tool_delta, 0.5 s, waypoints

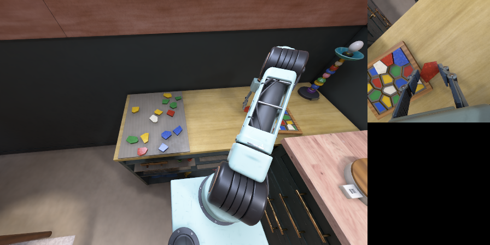R 433 629 573, -4 99 -16, -95 1 31, 59. Base. Head -6 54. Camera 1541, 0 81 58, 100 0 0

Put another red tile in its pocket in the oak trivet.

R503413512504503471490 B500500500 E500499
